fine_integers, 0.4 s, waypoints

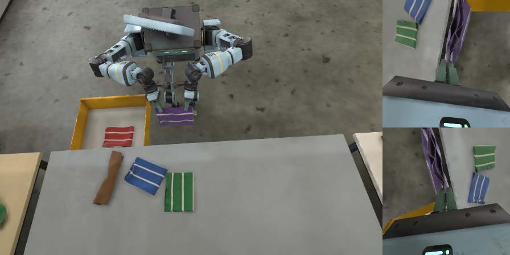R 594 -79 992, 47 24 -85, 88 -2 48, 4. L 593 64 989, 46 -24 -85, -88 0 -47, 4. Base. Camera 1223 121 2000, -45 -3 -89, 4 100 -5
59431,-7910,99180,19746,20710,7732,412,59289,6358,98906,-19606,20884,-7556,417,0,0,0

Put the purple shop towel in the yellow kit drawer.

59449,-7932,99158,19764,20726,7722,272,59317,6333,98893,-19591,20867,-7601,277,-126,-4827,2
